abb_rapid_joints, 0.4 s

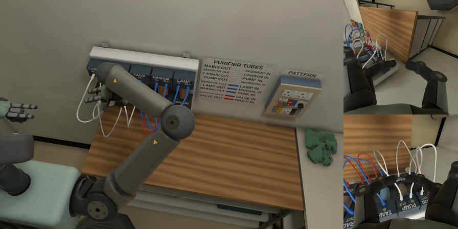R joints 140 40 -112 114 -68 36 79, 484 -128 428, 12 24 -96, -3 97 23, 18, tips 0 -19 129, 23 102 129, 0 17 130, -23 103 129. L joints 138 93 -124 127 -65 35 52, 407 269 321, 14 -70 -70, 0 71 -70, 18, tips 0 18 129, 23 -101 131, 0 -17 131, -23 -102 130. Torso joints 774. Base. Camera -133 -471 1329, 56 8 -83, 16 -99 2
T_ROB_R: MoveAbsJ [140.4,39.9,-112.0,113.8,-67.9,36.0,78.5], vmax, fine, tool0;
T_ROB_R: g_MoveTo 17.7;
T_ROB_R: Set_thumb [0.0,-18.5,128.6];
T_ROB_R: Set_index [23.0,102.4,129.1];
T_ROB_R: Set_middle [0.0,16.9,130.5];
T_ROB_R: Set_ring [-23.0,103.0,128.9];
T_ROB_L: MoveAbsJ [138.2,93.2,-124.0,127.2,-64.7,35.1,51.7], vmax, fine, tool0;
T_ROB_L: g_MoveTo 17.7;
T_ROB_L: Set_thumb [0.0,18.4,128.7];
T_ROB_L: Set_index [23.0,-101.0,130.7];
T_ROB_L: Set_middle [0.0,-17.0,130.8];
T_ROB_L: Set_ring [-23.0,-101.9,129.9];
Set_torso [774.2];
Set_base [0.0,0.0,0.0];

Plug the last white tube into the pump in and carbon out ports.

T_ROB_R: MoveAbsJ [144.3,60.5,-113.1,129.7,-67.7,34.8,79.1], vmax, fine, tool0;
T_ROB_R: g_MoveTo 17.9;
T_ROB_R: Set_thumb [0.0,-18.0,128.7];
T_ROB_R: Set_index [23.0,102.3,129.6];
T_ROB_R: Set_middle [0.0,17.3,130.4];
T_ROB_R: Set_ring [-23.0,103.0,129.1];
T_ROB_L: MoveAbsJ [138.2,93.1,-124.1,127.1,-64.6,35.1,51.7], vmax, fine, tool0;
T_ROB_L: g_MoveTo 18.1;
T_ROB_L: Set_thumb [0.0,18.7,128.8];
T_ROB_L: Set_index [23.0,-103.2,128.5];
T_ROB_L: Set_middle [0.0,-16.6,130.7];
T_ROB_L: Set_ring [-23.0,-102.2,129.7];
Set_base [-0.1,0.0,0.0];
